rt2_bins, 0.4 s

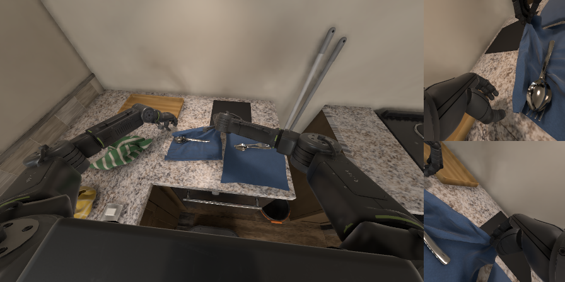R 617 34 982, 15 4 -99, 96 21 15, 0, tips 14 45 100, 18 50 106, 4 46 105, -10 41 103, -24 43 92. L 607 272 963, 1 -1 -100, -88 48 -2, 28, tips 12 -19 105, 18 -60 105, 4 -60 105, -11 -61 102, -23 -62 92. Base. Head 6 54. Camera 128 9 1541, 58 6 -81, 10 -100 0

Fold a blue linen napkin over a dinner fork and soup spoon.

0 129 124 126 128 129 120 255 128 128 128 128 128 128 128 128 128 128 128 128 128 128 128 128 128 128 128 128 128 165 128 128 128 128 128 128 128 128 128 128 128 128 128 128 128 128 128 128 128 128
